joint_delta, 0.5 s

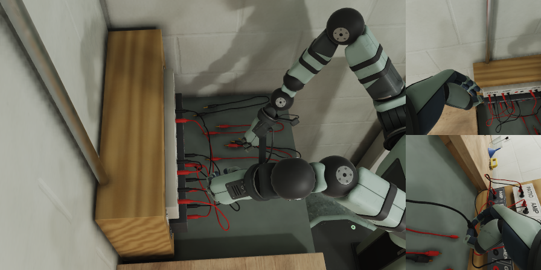R joints 145 30 -16 124 -24 6 -97, 462 -278 144, 30 -19 -93, 54 84 0, 1, tips 14 29 90, 15 48 92, 5 38 53, -9 36 47. L joints 154 -1 34 49 31 -62 29, 585 27 587, 4 -61 -79, -92 -33 20, 9, tips 13 -29 105, 18 -50 105, 3 -50 105, -10 -51 102. Torso joints 752. Base. Camera 639 380 1363, -2 -50 -87, -100 6 -1

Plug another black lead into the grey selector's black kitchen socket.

R466538484373429394355499t501506497i502493496m500500499r500500500 L501500501501500501500501t500500500i500499500m500500500r500499500 B500500500
